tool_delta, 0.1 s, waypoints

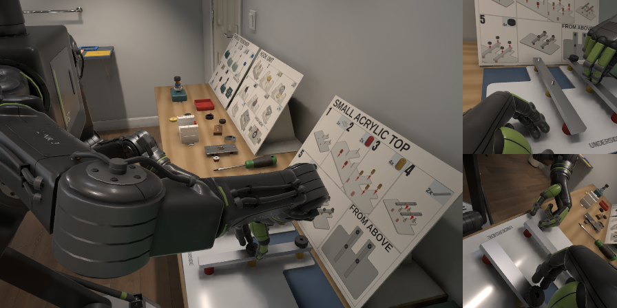R 42 483 516, 2 100 2, -50 -1 86, 31, tips 15 24 124, 23 70 125, 6 70 126, -10 40 66, -22 39 59. L -100 516 660, 17 70 -69, -97 1 -22, 20, tips 15 -29 124, 24 -64 125, 6 -64 125, -10 -40 67, -21 -39 60. Base. Camera 544, 0 47 88, 100 0 0

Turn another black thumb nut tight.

R499501501500500435500t500500500i501498500m500500500r500500500l500499500 L494501505500500498503t500500500i500500500m500494503r500500499l500500501 B500500500
